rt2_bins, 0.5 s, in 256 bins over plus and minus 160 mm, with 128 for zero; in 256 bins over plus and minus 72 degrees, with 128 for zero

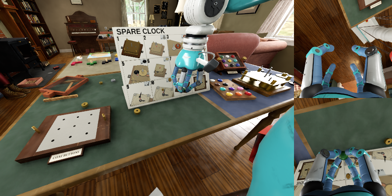R 310 -337 89, -1 0 -100, 96 29 -1, 17, tips 0 -15 123, 16 0 123, 0 15 122, -15 0 122. L 375 333 336, 0 0 -100, 0 -100 0, 61, tips 0 37 123, 37 0 123, 0 -37 123, -37 0 123. Base. Head -37 37. Camera 146 -52 270, 64 -48 -60, -60 -80 0

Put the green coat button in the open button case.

0 162 217 128 128 127 131 250 128 128 128 128 128 128 128 128 128 128 128 128 128 128 128 128 128 128 129 128 128 128 128 128 128 128 128 128 128 128 128 128 128 128 128 128
